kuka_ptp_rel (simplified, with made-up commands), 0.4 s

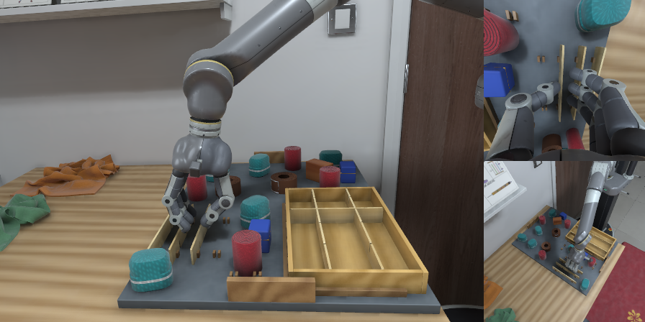R joints -21 65 6 58 -25 55 7, 764 297 85, 17 3 -98, 98 13 17, 14, tips 0 -20 176, 30 17 178, 0 17 178, -30 17 178. Torso joints 809. Camera 504 932 423, 23 -92 -31, -97 -22 -6

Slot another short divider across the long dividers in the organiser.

PTP_REL {A1 -0.10, A2 1.71, A3 -0.25, A4 -0.51, A5 0.31, A6 -1.34, A7 0.94}
GRIP(13.7)
